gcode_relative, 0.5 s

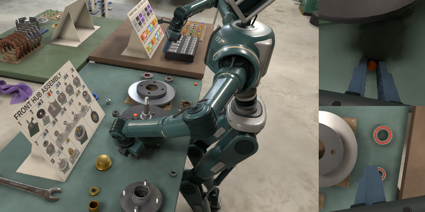R 393 -246 195, 32 12 -94, 35 -94 0, 0. L 362 389 17, -16 -39 -91, -94 35 1, 17. Base. Camera 126 1195 845, 15 -81 -57, -97 -23 6

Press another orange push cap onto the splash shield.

T1 G91 G1 X0.0 Y0.0 Z0.0 A0.0 B0.0 C0.0 S0.2
T2 G91 G1 X-0.4 Y-0.6 Z15.0 A0.0 B0.0 C0.0 S0.0
